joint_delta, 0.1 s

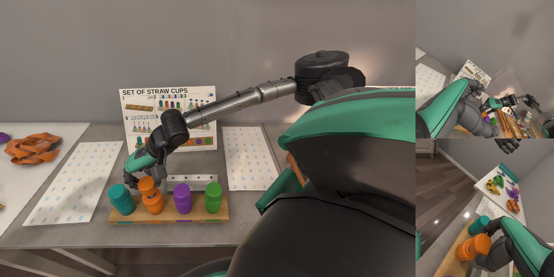R joints 89 67 -106 130 63 -43 26, 378 -122 183, -1 0 -100, 69 72 -1, 42, tips 15 17 124, 24 74 125, 6 74 125, -10 43 55, -22 42 50. L joints 42 50 -32 82 142 -77 10, 455 162 377, -60 -80 -6, -80 60 2, 82, tips 15 2 124, 21 -95 125, 4 -95 125, -12 -96 122, -27 -93 108. Torso joints 388. Base. Head -44 42. Camera 67 -58 612, 52 -52 -68, -70 -72 1

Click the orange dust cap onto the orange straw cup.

R500488500486515496493485t503536489i498482496m500482494r500500500l501499501 L501499500499500499500499t500500500i500501500m500500500r500500500l499496498 B500500500 E501500
